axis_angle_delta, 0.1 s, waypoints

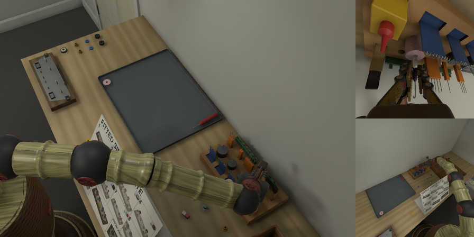R 950 -114 84, 47 53 -71, -74 67 1, 10. Base. Camera 565 -600 1196, 12 57 -81, 98 -22 -1

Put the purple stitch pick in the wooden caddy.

position: 0.0 0.0 0.0; rotation: -0.55 -0.66 -0.51 0.2; gripper: 1.9
base: 0.0 -0.1 0.0
